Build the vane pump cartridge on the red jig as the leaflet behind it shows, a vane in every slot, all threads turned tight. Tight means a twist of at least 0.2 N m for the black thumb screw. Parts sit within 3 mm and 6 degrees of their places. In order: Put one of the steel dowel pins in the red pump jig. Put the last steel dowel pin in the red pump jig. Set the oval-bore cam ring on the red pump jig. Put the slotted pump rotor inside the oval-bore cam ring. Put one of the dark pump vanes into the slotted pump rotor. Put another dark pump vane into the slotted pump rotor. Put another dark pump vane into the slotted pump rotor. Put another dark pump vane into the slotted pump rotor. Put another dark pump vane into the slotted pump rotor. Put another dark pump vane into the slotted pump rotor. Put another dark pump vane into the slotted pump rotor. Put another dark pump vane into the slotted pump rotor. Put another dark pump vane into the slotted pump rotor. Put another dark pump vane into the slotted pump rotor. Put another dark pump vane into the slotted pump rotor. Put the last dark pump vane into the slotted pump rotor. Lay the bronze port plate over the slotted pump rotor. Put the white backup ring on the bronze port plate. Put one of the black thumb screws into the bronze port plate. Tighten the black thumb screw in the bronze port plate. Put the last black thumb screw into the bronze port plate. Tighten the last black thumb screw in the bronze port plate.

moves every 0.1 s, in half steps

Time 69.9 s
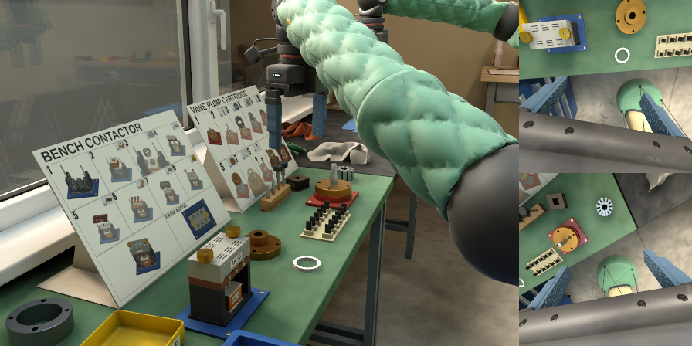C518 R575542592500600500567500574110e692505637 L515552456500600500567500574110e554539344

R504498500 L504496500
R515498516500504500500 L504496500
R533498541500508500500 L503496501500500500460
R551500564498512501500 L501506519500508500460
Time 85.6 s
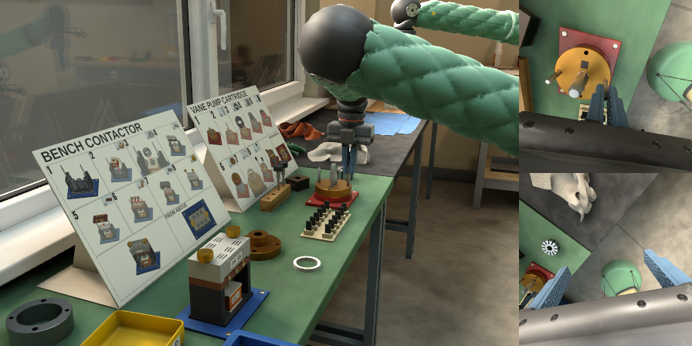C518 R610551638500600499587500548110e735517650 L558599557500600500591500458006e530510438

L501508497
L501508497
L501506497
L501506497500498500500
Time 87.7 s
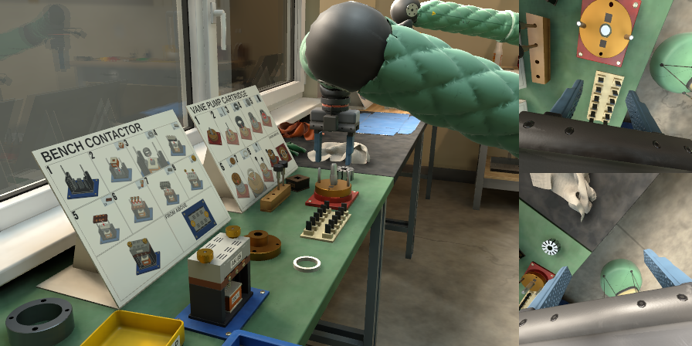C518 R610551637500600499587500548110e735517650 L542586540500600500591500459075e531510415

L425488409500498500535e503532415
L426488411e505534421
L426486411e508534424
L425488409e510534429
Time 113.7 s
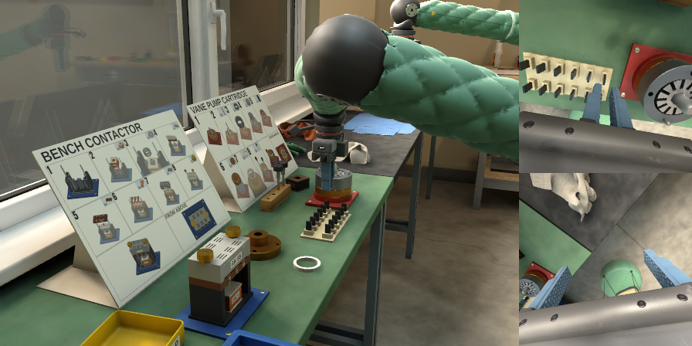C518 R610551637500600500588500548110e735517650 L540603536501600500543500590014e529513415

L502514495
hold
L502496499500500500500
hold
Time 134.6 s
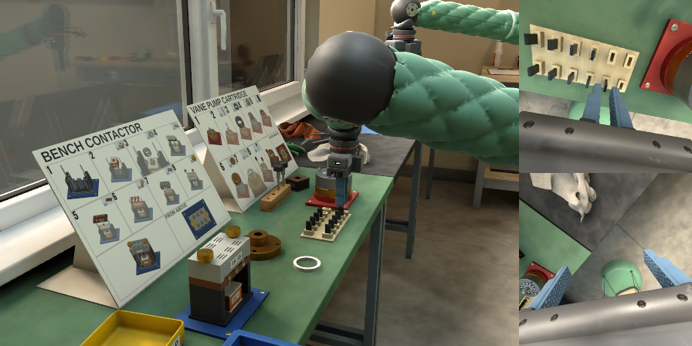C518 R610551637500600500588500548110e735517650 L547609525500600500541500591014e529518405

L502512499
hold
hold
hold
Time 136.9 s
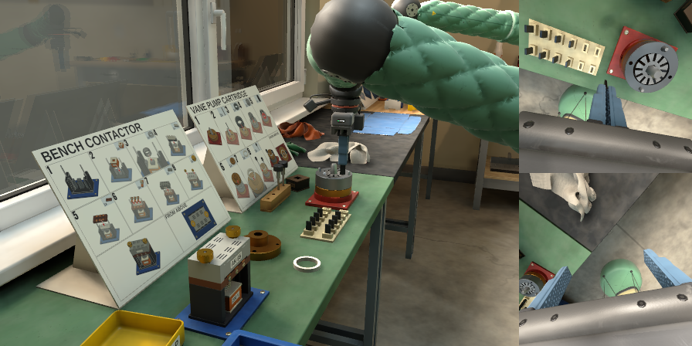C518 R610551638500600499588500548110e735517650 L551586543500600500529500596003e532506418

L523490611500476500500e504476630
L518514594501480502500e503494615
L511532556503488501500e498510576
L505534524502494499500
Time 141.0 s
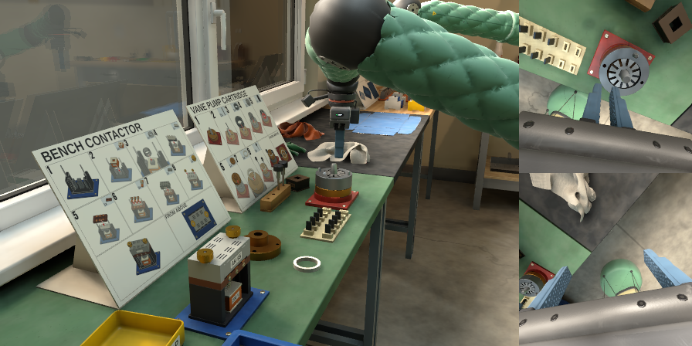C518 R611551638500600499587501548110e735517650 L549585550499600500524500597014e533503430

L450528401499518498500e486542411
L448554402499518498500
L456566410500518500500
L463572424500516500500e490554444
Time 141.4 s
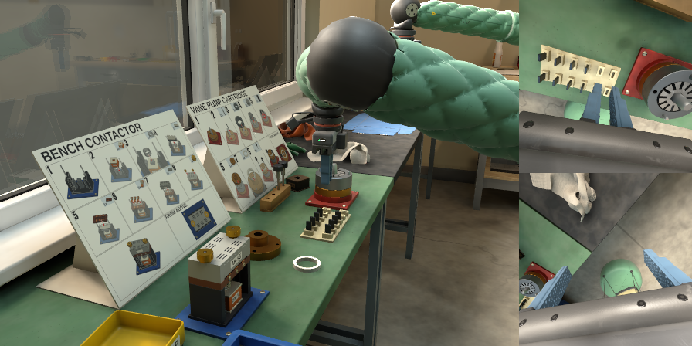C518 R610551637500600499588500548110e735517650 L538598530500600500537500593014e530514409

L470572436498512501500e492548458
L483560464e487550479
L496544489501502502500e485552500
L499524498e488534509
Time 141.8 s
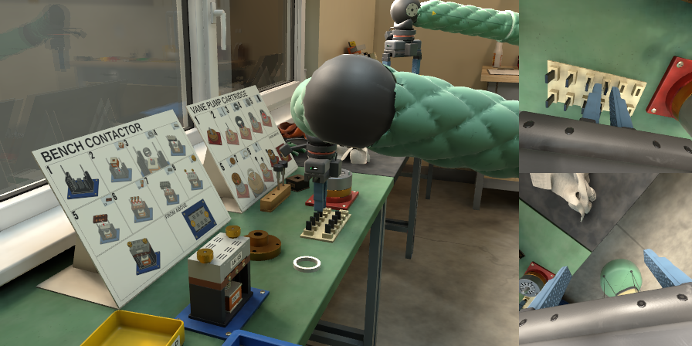C518 R610551637500600500588500548110e735517650 L534611523500600500541500591014e528525401

L502504499e494514511
L504494499500500500500
hold
L503496501500500500486
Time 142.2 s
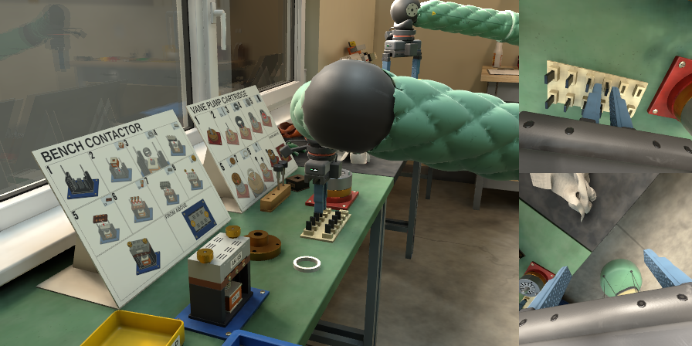C518 R610551637500600500587500548110e735517650 L535611523500600500541500591014e528526400

hold
hold
hold
L502492499
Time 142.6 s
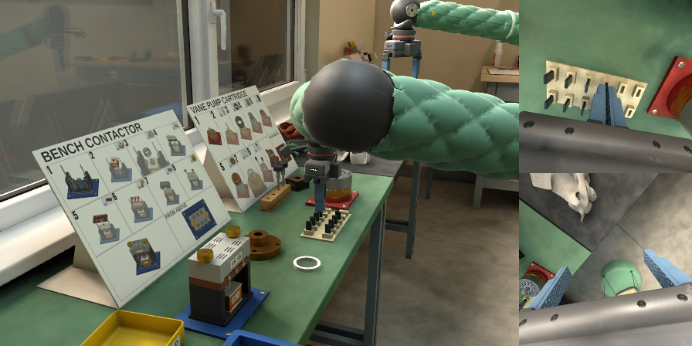C518 R610551637500600500587500548110e735517650 L535611523500600500541500591003e528526400

L502464499
L505432507500502500500
L517410528500508500500e503462535
L530408555500512500500e502450564
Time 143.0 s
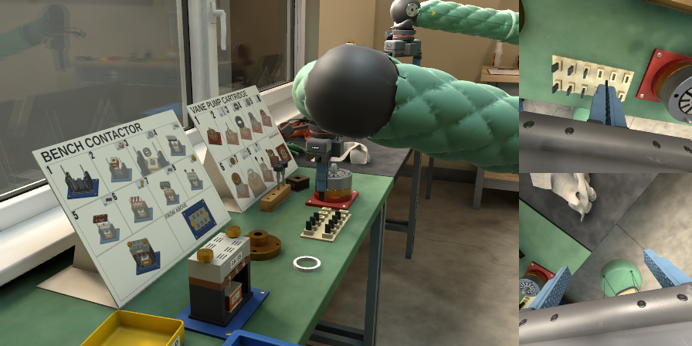C518 R610551637500600500588500548110e735517650 L537596528500600500544500590003e529521401

L545426581498518501500e497454594
L554454597498522501500e495464616
L557482604500522500500e495476623
L552502598502520499500e497490617
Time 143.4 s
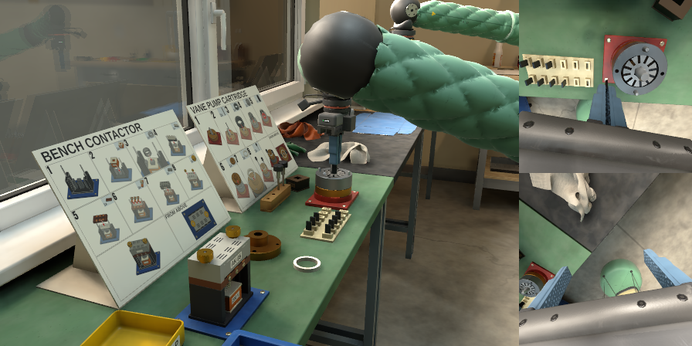C518 R610552638500600499587500548110e735517650 L548589549500600499558501582003e529512422

L542516574502518499500e497502596
L527522547502512499500
L512512519
L503502503
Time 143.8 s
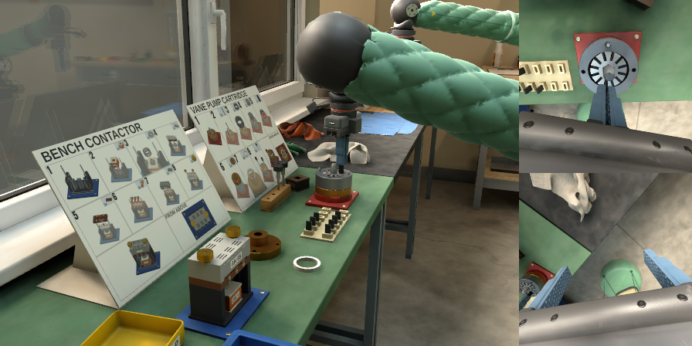C518 R610552638500600499587500548110e735517650 L553592558500600500564500577003e529512436

hold
hold
hold
hold
L500500496
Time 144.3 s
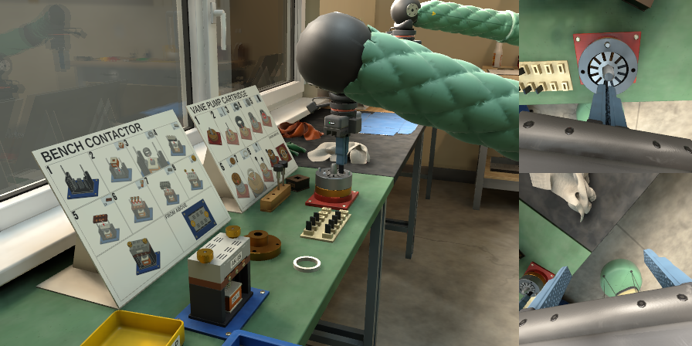C518 R610552638500600499588500548110e735517650 L553592558500600500563500577003e529512436

L500502496
L501506497
L501508497
L499508498
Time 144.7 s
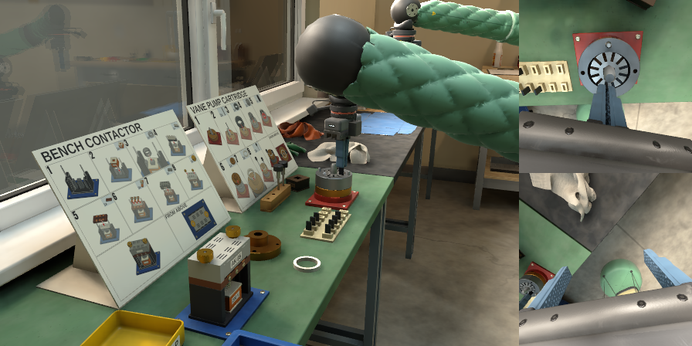C518 R610551638500600499587500548110e735517650 L553594558500600500563500577003e528513436

L499508498
L502508499
L501510497
L501510497
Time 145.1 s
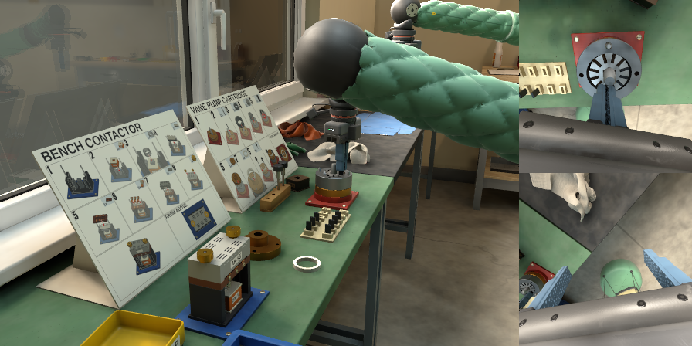C518 R610551638500600499587500548110e735517650 L553597558500600500563500577003e528514436

L501508497
L501508497
L501508497
L501506497
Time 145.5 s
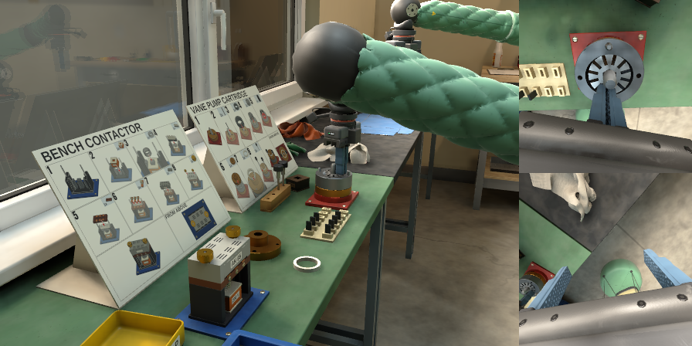C518 R610551638500600499587500548110e735517650 L553599558500600500563500577003e528516437

L499502498
hold
hold
L501498497501500502511
hold
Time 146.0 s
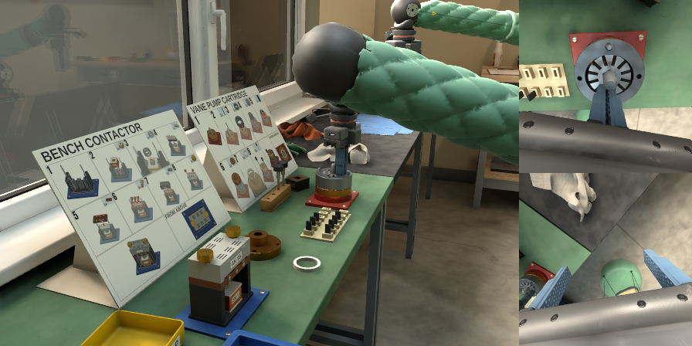C518 R610551638500600499587500548110e735517650 L553599558500600500563500577003e527516437

hold
hold
L499492498
L500462494e506484504
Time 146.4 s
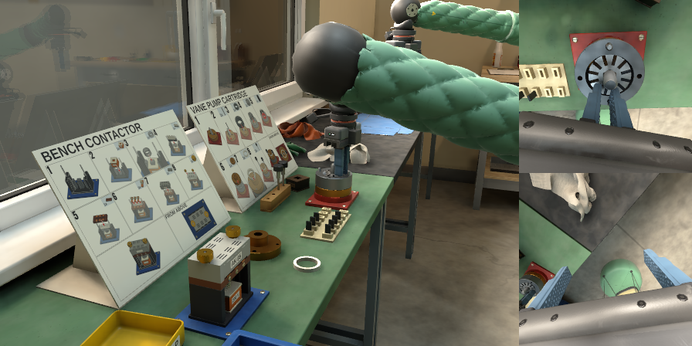C518 R610552638500600499587500548110e735517650 L552599558500600500563500577014e528516437

L499430486500498500500
L495424459500492500500
L488448432500486500500
L483486408500482500500e500512418
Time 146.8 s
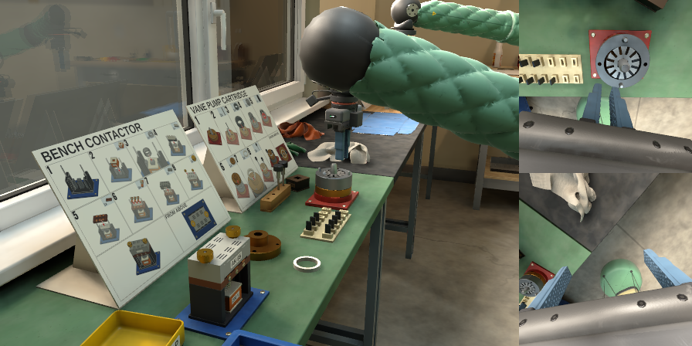C518 R611551638500600499587501548110e735517650 L551586550500600500559500581014e529511426

L480528396500482500500e497530411
L478556397499480498500e496542413
L480568407499482498500e498546423
L485572420500484500500
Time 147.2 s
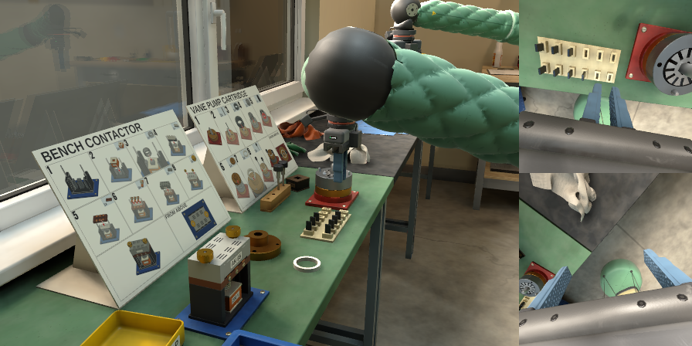C518 R610551637500600500588500548110e735517650 L546597528500600500547500588014e529518404

L490568437498488501500
L496558463498492501500
L500544485
L501520497
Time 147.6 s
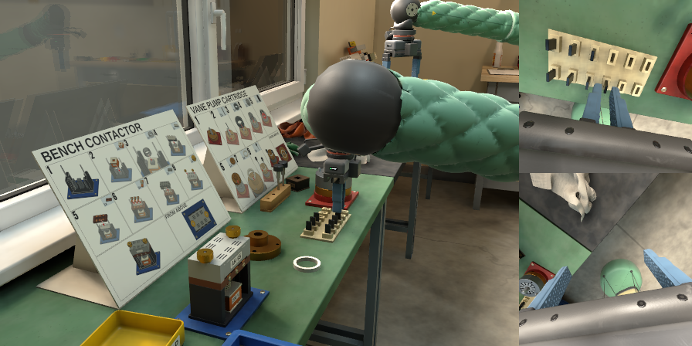C518 R610551637500600500588500548110e735517650 L545610519500600500541500591014e529526397

hold
hold
hold
L502498499
L503498501
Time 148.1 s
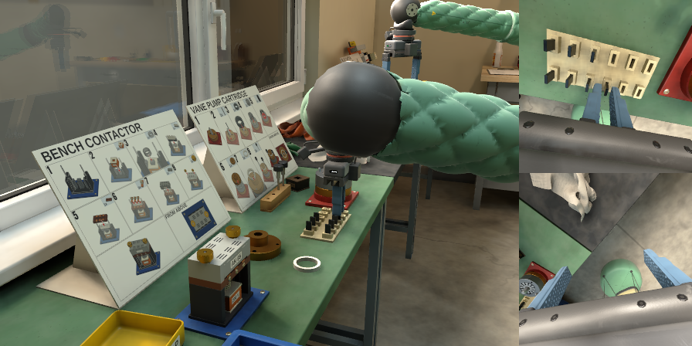C518 R610551637500600500587500548110e735517650 L545611519500600500541500591014e529526397

L503498503
hold
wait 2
L502496499500500500486
hold
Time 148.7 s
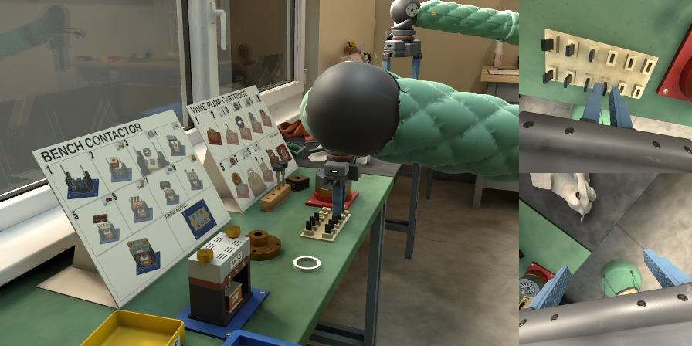C518 R610551637500600500587500548110e735517650 L545611519500600500541500591014e529526397

hold
hold
hold
hold
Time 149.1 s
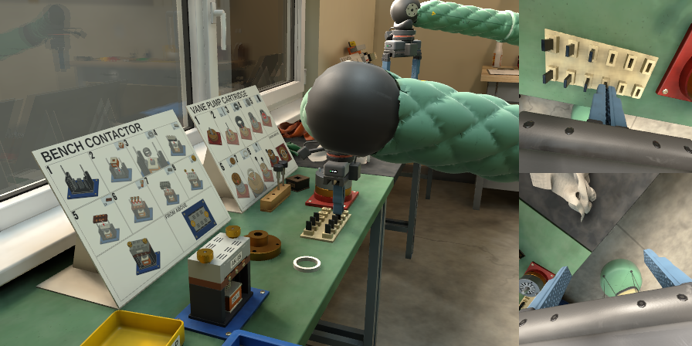C518 R610551637500600500587500548110e735517650 L545611519500600500541500591003e529526397

L502480499e499490509
L503448501500502500500e504478505
L505420517500512500500e504468520
L509408544500528500500e500464548
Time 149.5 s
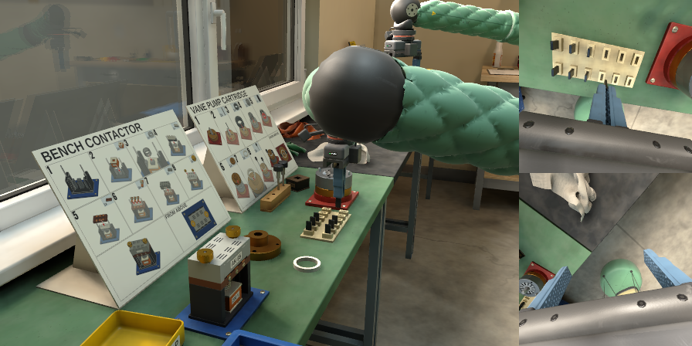C518 R610551637500600500588500548110e735517650 L545599522500600500547500588003e530522398

L514418572500544500500e495460579
L516440599500560500500e491464607
L518468611500568500500e489476625
L520492610501568502500
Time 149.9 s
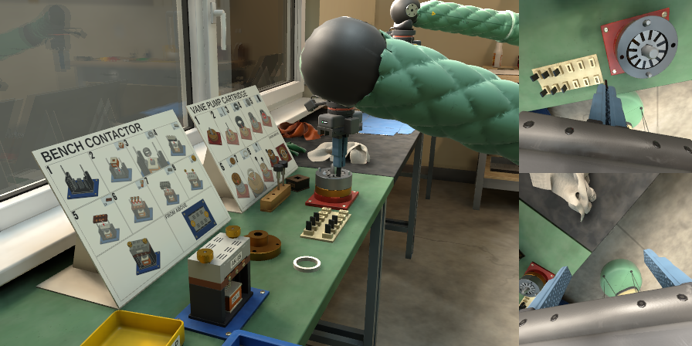C518 R610552638500600499587500548110e735517650 L548588544500600499581500559003e529514417

L518508594503558501500
L512518564502540499500
L504518533502522499500
hold
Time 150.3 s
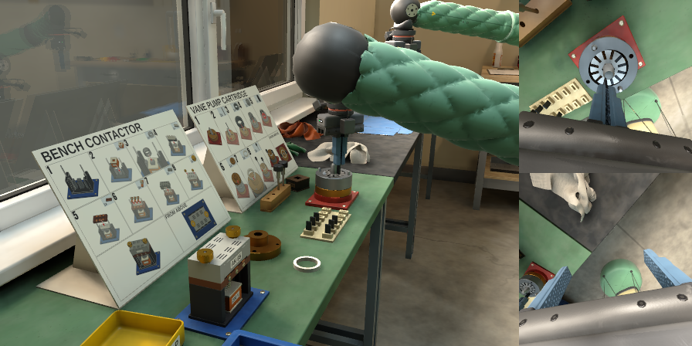C518 R610552638500600499587500548110e735517650 L551592556500600500594500535003e527516433

hold
hold
L501498497
hold
hold
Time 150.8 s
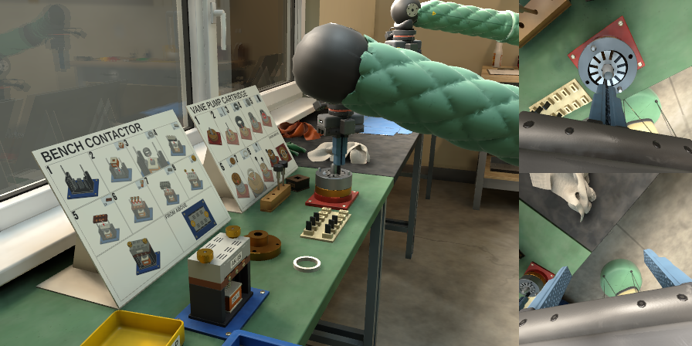C518 R610552638500600499588500548110e735517650 L551592556500600500594500535003e527516433

L499498496
hold
hold
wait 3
L501500497
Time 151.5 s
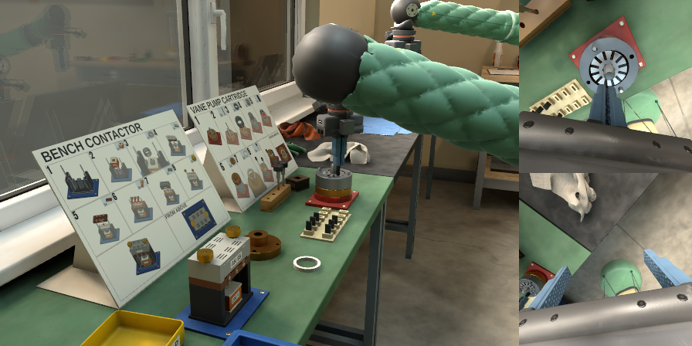C518 R610551638500600499587500548110e735517650 L550592556500600500594500535003e527516433

L501506497
L501508497
L501508497e499504513
L501508497
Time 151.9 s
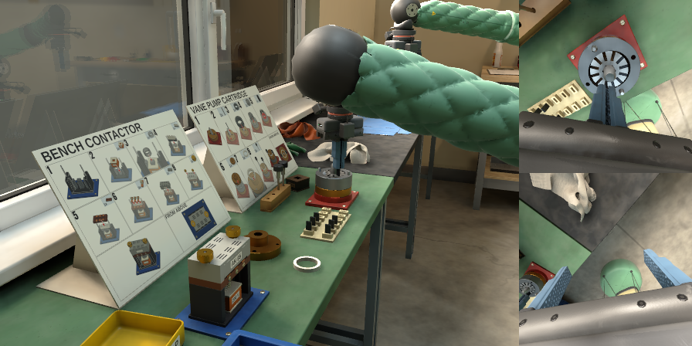C518 R610551638500600499587500548110e735517650 L550595556500600500594500535003e527517433

L502508499
L502508499
L499508498
L501508497
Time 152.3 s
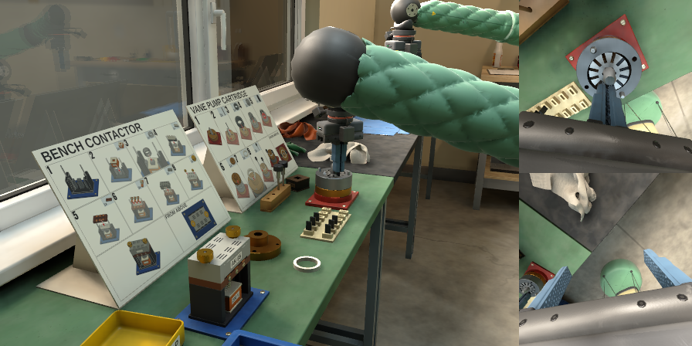C518 R610552638500600499587500548110e735517650 L550597556500600500594500535003e527517434

L501510497
L501510497
L501508497
L501504497
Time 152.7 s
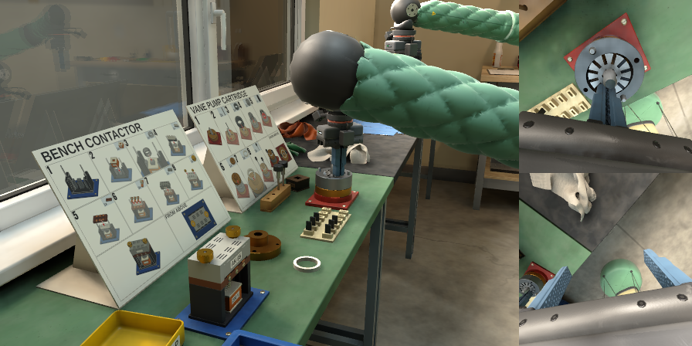C518 R610551638500600499587500548110e735517650 L550599556500600500594500535003e526519434

hold
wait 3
L500498500501500502511
hold
L501498497500500500500
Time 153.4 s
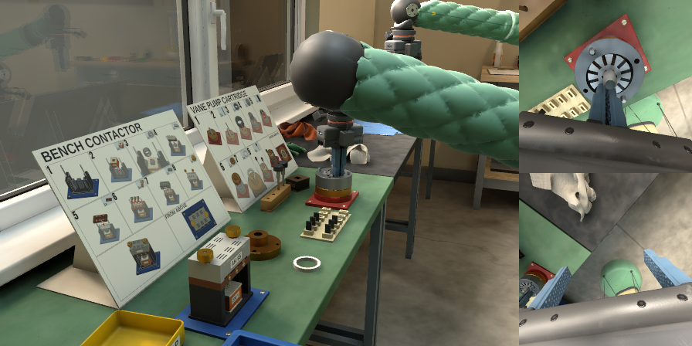C518 R610551638500600499587500548110e735517650 L550599556499600500594500535013e526519434

hold
L500490494500498500500
L497476486500494500500
L486474465500480500500e502494471
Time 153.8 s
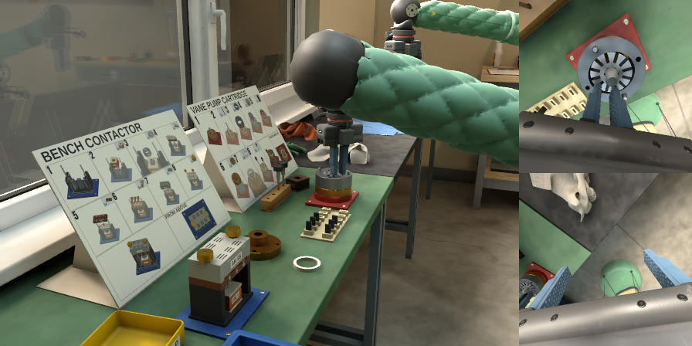C518 R610552638500600499587500548110e735517650 L550597555500600500593500537014e527518432

L469488433500462500500e500502442
L459502413500450500500e500512418
L455512404500446500500e501522411
L455520404500446500500e504528412
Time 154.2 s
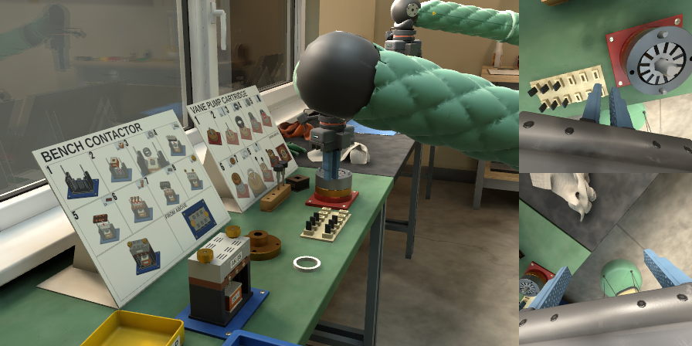C518 R610551637500600499587500548110e735517650 L542597538500600500575500566014e527519414

L454528402500444500500e506532412
L462532414500450500500e506532424
L471534432498460501500e505530447
L480536456498474501500e500526474
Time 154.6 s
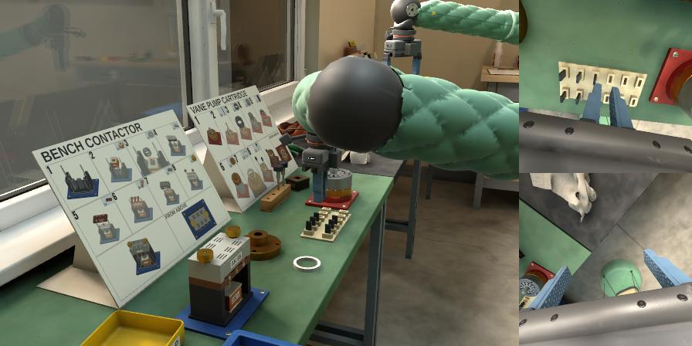C518 R610551637500600500588500548110e735517650 L533605520500600500546500589014e529526395

L492536480e496518495
L500524496500498500500
L503510501
hold
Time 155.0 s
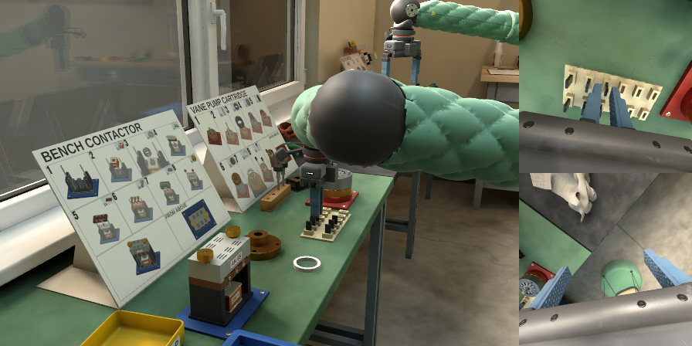C518 R610552637500600499587500548110e735517650 L532611517500600500541500591014e529528393

hold
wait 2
L503496501
L503496503
hold
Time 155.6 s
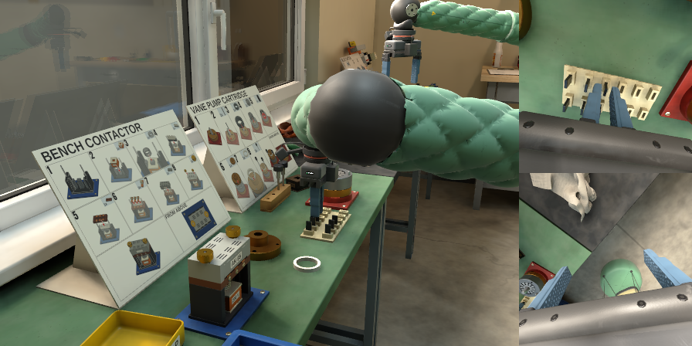C518 R610551637500600500587500548110e735517650 L532611517500600500541500591014e529528394

L504496499
hold
L502496499
L503496501500500500486
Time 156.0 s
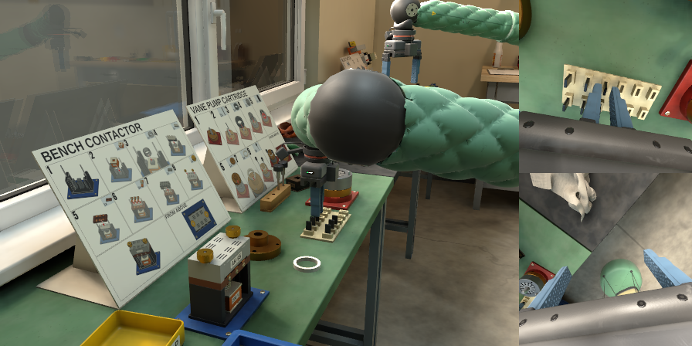C518 R610551637500600500587500548110e735517650 L532611517500600500541500591014e529528394

hold
hold
hold
hold
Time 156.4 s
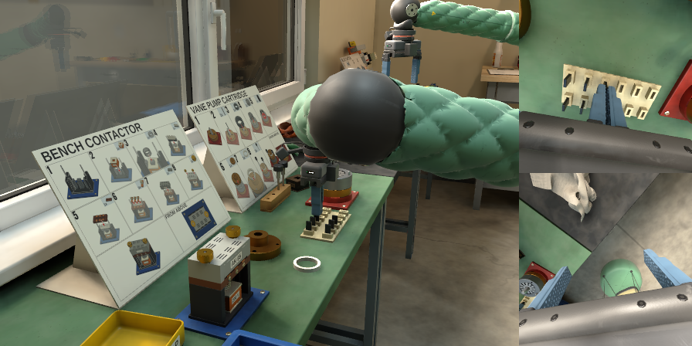C518 R610551637500600500587500548110e735517650 L532610518500600500541500591003e529528394

hold
L502482499
L503458501500502500500
L508436514500516500500e501474523
